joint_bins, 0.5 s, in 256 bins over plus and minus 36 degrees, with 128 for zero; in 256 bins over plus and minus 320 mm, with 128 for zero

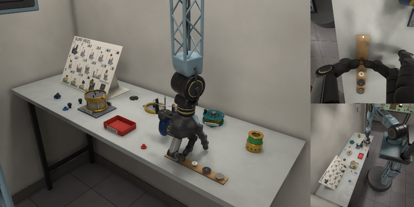R joints 48 80 2 96 -27 5 -20, 454 -413 24, -1 1 -100, 100 -2 -1, 8, tips 0 -19 157, 30 106 170, 0 13 159, -30 106 170. Torso joints 872. Base. Camera -221 -830 619, 70 56 -44, 63 -78 0

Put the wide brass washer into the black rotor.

121 89 131 162 131 133 130 0 128 129 128 128 128 128 128 128 128 128 128 128 128 128 128 128
